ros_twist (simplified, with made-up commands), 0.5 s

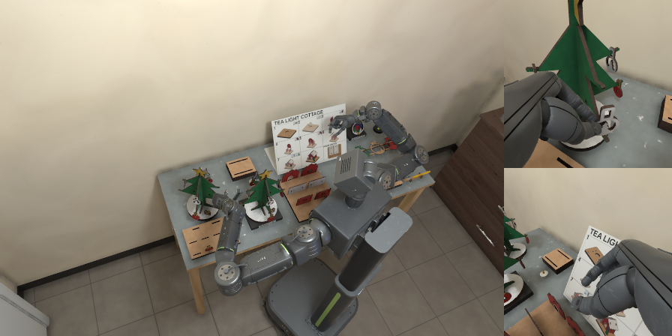R 370 -313 1141, -6 64 -77, 100 9 0, 8, tips 12 25 105, 13 54 106, 5 37 62, -8 34 55, -18 33 50. L 509 233 986, 29 -57 -77, -88 -48 2, 0, tips 13 -32 105, 14 -45 106, 6 -37 56, -8 -35 50, -18 -34 45. Base. Camera -186 810 2436, 41 -43 -80, -68 -73 5

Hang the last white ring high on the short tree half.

right_twist: {linear: {x: 0.000, y: -0.001, z: 0.000}, angular: {x: 0.00, y: 0.00, z: 0.00}}
right_gripper: {position: 0.008}
right_thumb: {thumb_x: 0.000, thumb_y: 0.000, thumb_z: 0.000}
right_index: {index_x: 0.000, index_y: 0.000, index_z: 0.000}
right_middle: {middle_x: 0.000, middle_y: 0.000, middle_z: 0.000}
right_ring: {ring_x: 0.000, ring_y: 0.000, ring_z: 0.000}
right_little: {little_x: 0.000, little_y: 0.000, little_z: 0.000}
left_twist: {linear: {x: 0.024, y: 0.002, z: 0.007}, angular: {x: -0.02, y: 0.00, z: 0.20}}
left_gripper: {position: 0.000}
left_thumb: {thumb_x: 0.000, thumb_y: 0.000, thumb_z: 0.000}
left_index: {index_x: 0.000, index_y: 0.000, index_z: 0.000}
left_middle: {middle_x: 0.000, middle_y: 0.000, middle_z: 0.000}
left_ring: {ring_x: 0.000, ring_y: 0.000, ring_z: 0.000}
left_little: {little_x: 0.000, little_y: 0.000, little_z: 0.000}
cmd_vel: {linear: {x: 0.000, y: 0.000}, angular: {z: 0.000}}
